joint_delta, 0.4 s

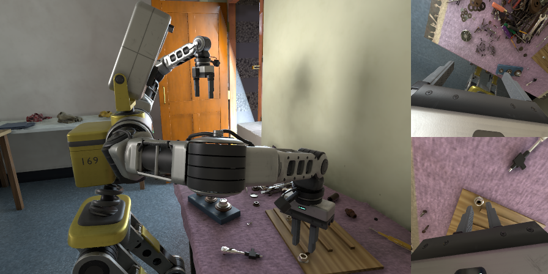R joints 110 61 -122 96 -82 75 -1, 452 -343 56, 0 0 -100, -54 84 0, 29. L joints 157 51 -121 98 -48 110 -119, 340 271 373, 0 0 -100, 31 -95 0, 110. Torso joints 350. Base. Camera 119 -818 472, 19 95 -25, 98 -21 -4

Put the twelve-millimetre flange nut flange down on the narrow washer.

R490500498500493489494500 L500500500500500500500500 B500500500
